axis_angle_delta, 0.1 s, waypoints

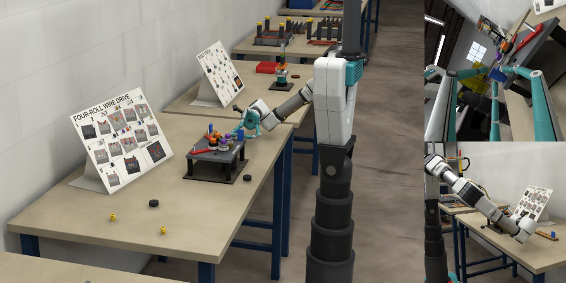R 434 -239 121, -14 99 -1, 0 -1 -100, 38, tips 0 -26 200, 22 13 200, -22 12 200. Base. Camera -435 1847 927, 40 -85 -35, -90 -43 -1

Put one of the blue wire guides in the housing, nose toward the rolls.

position: 0.1 -0.8 0.3; rotation: 0.90 0.43 -0.03 0.4; gripper: 3.7; thumb: 0.0 0.0 0.0; index: 0.0 0.0 0.0; middle: 0.0 0.0 0.0
base: 0.0 0.0 0.0
